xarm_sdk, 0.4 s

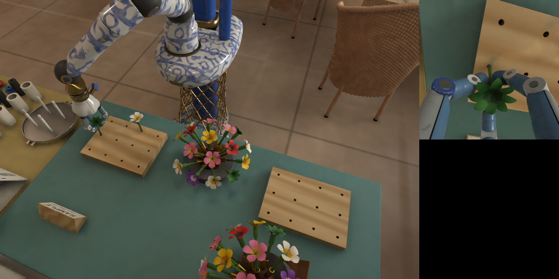R 521 -165 88, 2 0 -100, 30 95 0, 9, tips 0 -10 145, 12 6 146, -12 6 146. Base. Camera 967 478 867, -55 -22 -81, -35 94 -1
arm.set_servo_cartesian([521.2, -165.5, 88.4, 180.0, 0.9, 162.7])
arm.set_gripper_position(53)
arm.move_thumb(0.0, -10.4, 145.0)
arm.move_index(12.3, 6.2, 145.5)
arm.move_middle(-11.9, 5.9, 145.9)
base.move(0.0, 0.0, 0.0)

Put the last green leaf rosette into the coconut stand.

arm.set_servo_cartesian([520.6, -166.0, 92.6, 180.0, 0.9, 162.7])
arm.set_gripper_position(0)
arm.move_thumb(0.0, -4.7, 142.2)
arm.move_index(0.7, 1.1, 139.8)
arm.move_middle(0.4, 0.8, 139.0)
base.move(-0.1, -0.2, 0.0)
